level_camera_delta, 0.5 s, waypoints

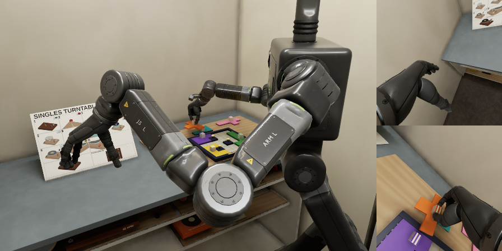R 13 581 1493, -1 100 0, -62 0 78, 8, tips 15 30 124, 15 62 125, 7 44 65, -10 41 57, -22 41 52. L -244 349 640, 0 100 0, 99 0 -17, 96, tips 15 12 123, 21 -106 124, 4 -106 125, -13 -107 122, -28 -104 102. Base. Camera 680, -1 38 93, 100 4 0

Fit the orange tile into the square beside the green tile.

R627500446499513501492t501514496i502487496m500501498r499502498l500501499 L501500499500500500500 B500500500
